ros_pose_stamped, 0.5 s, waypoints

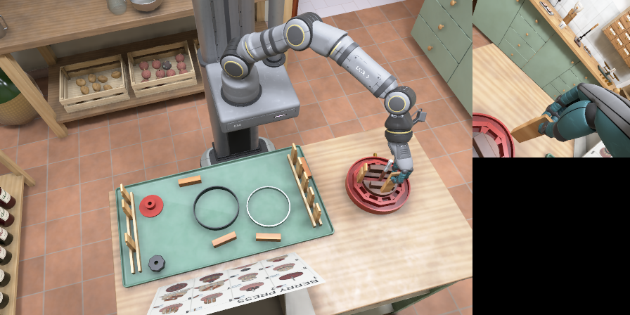R 558 320 207, 2 -2 -100, 99 -11 2, 3, tips 13 33 105, 18 49 105, 4 49 105. Base. Camera 943 -174 1128, -51 8 -85, 23 97 -5
pose: {position: {x: 0.5580, y: 0.3203, z: 0.2075}, orientation: {x: 0.743, y: 0.669, z: -0.003, w: 0.014}}
gripper: {position: 0.0035}
thumb: {thumb_x: 0.0125, thumb_y: 0.0329, thumb_z: 0.1048}
index: {index_x: 0.0177, index_y: 0.0491, index_z: 0.1054}
middle: {middle_x: 0.0040, middle_y: 0.0489, middle_z: 0.1053}
base: {forward: 0.0000, left: 0.0000, turn_left: 0.000}

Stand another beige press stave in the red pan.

pose: {position: {x: 0.5596, y: 0.3481, z: 0.1478}, orientation: {x: 0.727, y: 0.687, z: 0.002, w: 0.014}}
gripper: {position: 0.0000}
thumb: {thumb_x: 0.0124, thumb_y: 0.0444, thumb_z: 0.1007}
index: {index_x: 0.0174, index_y: 0.0433, index_z: 0.1044}
middle: {middle_x: 0.0041, middle_y: 0.0433, middle_z: 0.1029}
